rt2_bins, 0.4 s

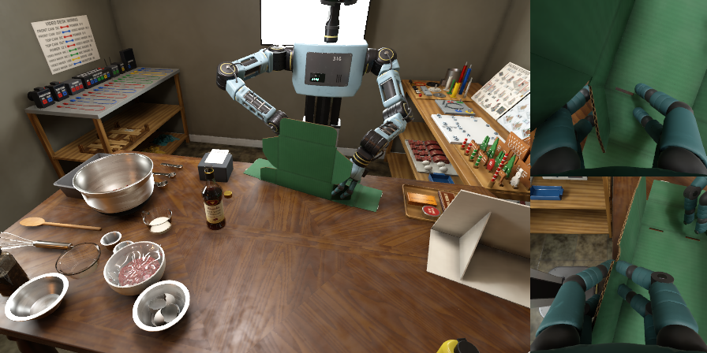R 399 -25 943, 3 68 -73, 100 -1 4, 0, tips 19 -9 131, 19 3 128, -19 5 130, -19 -8 131. L 573 87 929, 2 -40 -91, -100 -5 0, 44, tips 19 28 131, 19 -32 131, -19 -28 131, -19 28 131. Base. Camera 1476 -8 1581, -81 -17 -56, -20 98 -1

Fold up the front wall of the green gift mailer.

0 128 128 128 128 128 128 255 128 128 128 128 128 128 128 128 128 128 128 128 120 140 162 121 128 129 192 128 128 128 128 131 127 128 128 128 128 128 128 128 128 128
